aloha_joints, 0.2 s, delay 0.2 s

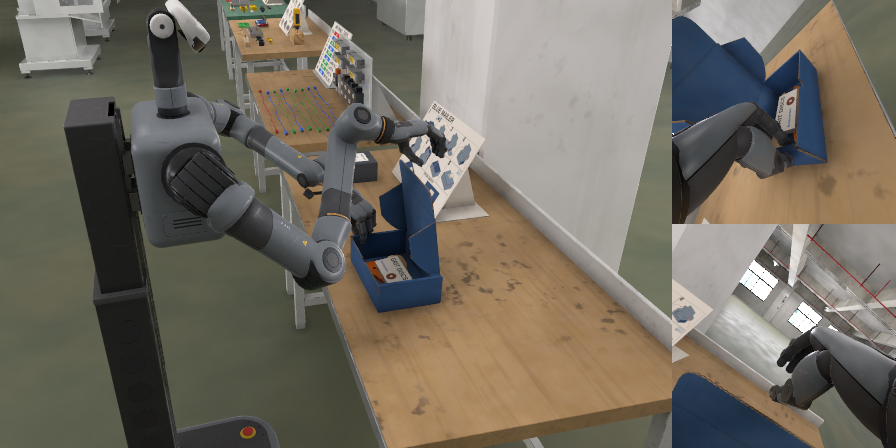R joints 42 12 -37 108 -16 -84 49, 637 -3 352, 53 1 -85, 85 -1 53, 30, tips 17 23 124, 26 70 125, 6 70 125, -15 71 121. L joints 34 68 -61 120 54 -33 -4, 515 126 73, 20 0 -98, -41 91 -9, 0, tips 15 -36 123, 24 -54 125, 6 -45 63, -14 -43 57. Torso joints 693. Base. Camera 18 -1294 907, 25 85 -46, 96 -29 -1
[0.587, 1.181, -1.066, 2.102, 0.934, -0.581, -0.076, 0.00, 0.015, -0.036, 0.123, 0.024, -0.054, 0.125, 0.006, -0.045, 0.063, -0.014, -0.043, 0.057, 0.726, 0.209, -0.648, 1.881, -0.272, -1.464, 0.862, 0.31, 0.017, 0.023, 0.124, 0.026, 0.070, 0.125, 0.006, 0.070, 0.125, -0.015, 0.071, 0.121, 0.693, 0.000, 0.000, 0.000]

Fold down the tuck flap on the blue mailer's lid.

[0.591, 1.180, -1.066, 2.101, 0.938, -0.584, -0.077, 0.00, 0.021, -0.054, 0.116, 0.023, -0.036, 0.116, 0.006, -0.045, 0.063, -0.013, -0.043, 0.057, 0.616, 0.238, -0.759, 1.947, -0.386, -1.491, 0.968, 0.30, 0.017, 0.024, 0.124, 0.026, 0.069, 0.125, 0.006, 0.070, 0.124, -0.015, 0.071, 0.121, 0.693, 0.000, 0.000, 0.000]
